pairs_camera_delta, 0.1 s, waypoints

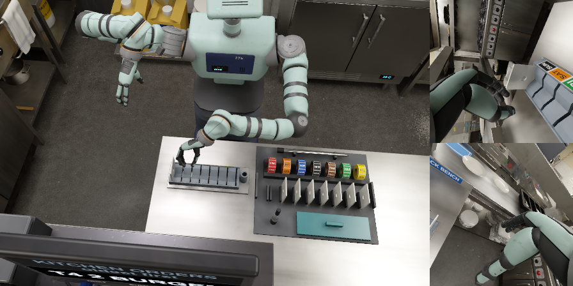R -261 -162 1115, 0 50 87, -45 77 -44, 81, tips 13 -10 103, 18 89 104, 3 90 105. L -94 73 1247, -9 87 48, 100 9 2, 17, tips 13 -24 105, 20 -53 106, 5 -54 105. Base. Camera 1249, 0 -50 -87

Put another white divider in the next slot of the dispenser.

R: position x=+0 y=+0 z=+0 rotation rx=+0.0 ry=-0.1 rz=+0.1 | L: position x=+73 y=+15 z=-6 rotation rx=+0.9 ry=+0.1 rz=-0.1 grip=-1 thumb thumb_x=+0 thumb_y=+0 thumb_z=+0 index index_x=+0 index_y=+0 index_z=+0 middle middle_x=+0 middle_y=+0 middle_z=+1 | base forward=+0 left=-1 turn_left=+0.0
